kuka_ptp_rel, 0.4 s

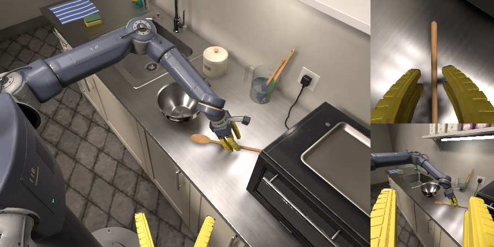R joints 26 36 28 138 -96 97 -31, 386 -246 375, 33 94 -7, 94 -33 -9, 110. L joints 93 26 -116 90 -123 52 36, 723 95 20, 42 -21 -89, -44 -90 1, 37. Camera 348 -449 943, 18 60 -78, 95 -30 -1

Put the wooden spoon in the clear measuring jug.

R: PTP_REL {A1 0.03, A2 0.00, A3 -0.07, A4 0.00, A5 -0.05, A6 -0.02, A7 0.03}
R: GRIP(110.2)
L: PTP_REL {A1 2.00, A2 -8.84, A3 -0.78, A4 -17.13, A5 20.54, A6 13.53, A7 -24.22}
L: GRIP(35.6)
